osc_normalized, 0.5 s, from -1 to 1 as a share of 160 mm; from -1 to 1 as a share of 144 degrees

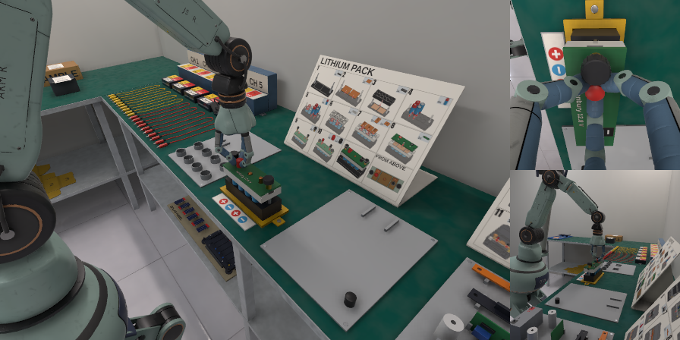R 403 30 98, 0 -1 -100, 85 -52 1, 11, tips 0 -12 145, 11 7 145, -13 8 145. Base. Camera 73 -491 490, 48 67 -57, 79 -62 -5

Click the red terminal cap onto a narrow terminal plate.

[-0.001, -0.003, -0.085, 0.000, 0.000, 0.000, 0.64, 0.000, 0.002, -0.007, 0.005, -0.008, 0.003, 0.001, -0.001, 0.002, 0.000, 0.000, 0.000]
